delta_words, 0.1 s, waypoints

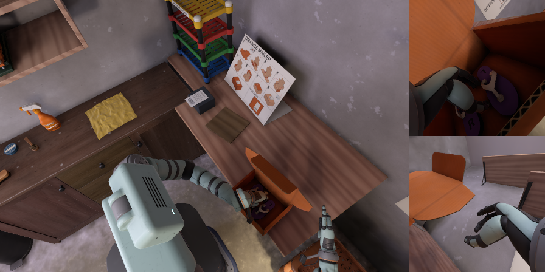R 322 977 235, 17 38 91, 7 -93 37, 38, tips 12 18 105, 18 89 104, 4 47 106. L 108 1106 334, 1 100 0, -86 0 -51, 41, tips 13 -15 104, 17 -67 105, 4 -71 104. Base. Camera 1941, -10 84 54, 99 12 0

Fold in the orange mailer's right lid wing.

R right 1 down 1 tipaway 0 close 3t500503500i500499501m500501500 L left 2 down 11 away 1 cw 1 tipleft 1 open 10t500507501i500495501m500498500 B501500500
